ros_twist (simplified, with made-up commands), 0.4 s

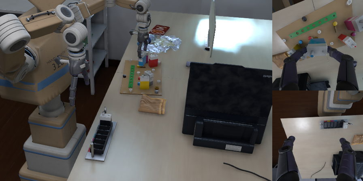R 280 -246 385, 0 0 -100, 0 100 0, 126, tips 0 -74 146, 0 74 147. L 337 558 164, 1 1 -100, 16 99 1, 48, tips 0 31 146, 0 -33 147. Base. Camera 742 -1235 1094, -20 81 -55, 97 25 2

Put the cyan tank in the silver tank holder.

right_twist: {linear: {x: 0.000, y: 0.000, z: 0.000}, angular: {x: 0.00, y: 0.00, z: 0.00}}
right_gripper: {position: 0.126}
right_thumb: {thumb_x: 0.000, thumb_y: 0.000, thumb_z: 0.000}
right_index: {index_x: 0.000, index_y: 0.000, index_z: 0.000}
left_twist: {linear: {x: -0.021, y: -0.223, z: 0.030}, angular: {x: 0.00, y: 0.00, z: -0.53}}
left_gripper: {position: 0.033}
left_thumb: {thumb_x: 0.000, thumb_y: 0.000, thumb_z: 0.000}
left_index: {index_x: 0.000, index_y: 0.000, index_z: 0.000}
cmd_vel: {linear: {x: 0.000, y: 0.000}, angular: {z: 0.000}}
